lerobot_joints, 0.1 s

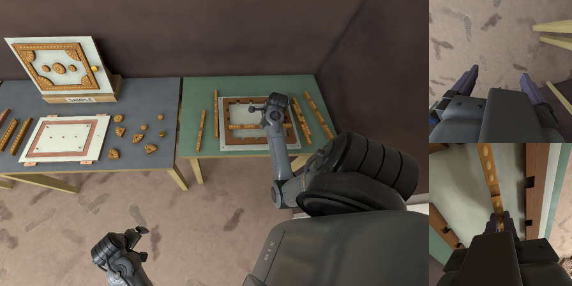R joints -4 1 54 106 23 -100 70, 234 -588 877, 6 -7 -100, -55 83 -9, 16. L joints 1 0 -12 95 2 -96 10, 431 168 827, 0 0 -100, 0 -100 0, 94. Torso joints 526. Base. Head -58 64. Camera 193 -52 1638, 24 -37 -90, -84 -54 0
{"right_j1.pos": -4.0, "right_j2.pos": 0.5, "right_j3.pos": 53.6, "right_j4.pos": 105.7, "right_j5.pos": 23.3, "right_j6.pos": -99.6, "right_j7.pos": 70.0, "right_grip.pos": 17, "left_j1.pos": 0.9, "left_j2.pos": 0.1, "left_j3.pos": -11.9, "left_j4.pos": 95.0, "left_j5.pos": 2.4, "left_j6.pos": -95.8, "left_j7.pos": 9.6, "left_grip.pos": 100, "t1.pos": 525.7, "forward.pos": 0.0, "left.pos": 0.0, "turn_left.pos": 0.0, "pan.pos": -57.6, "tilt.pos": 63.9}

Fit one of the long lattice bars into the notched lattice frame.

{"right_j1.pos": -5.4, "right_j2.pos": 0.9, "right_j3.pos": 51.6, "right_j4.pos": 105.6, "right_j5.pos": 23.3, "right_j6.pos": -98.9, "right_j7.pos": 71.4, "right_grip.pos": 0, "left_j1.pos": 0.8, "left_j2.pos": 0.1, "left_j3.pos": -11.9, "left_j4.pos": 95.0, "left_j5.pos": 2.3, "left_j6.pos": -95.9, "left_j7.pos": 9.5, "left_grip.pos": 100, "t1.pos": 525.5, "forward.pos": 0.0, "left.pos": 0.1, "turn_left.pos": 0.0, "pan.pos": -57.6, "tilt.pos": 63.9}
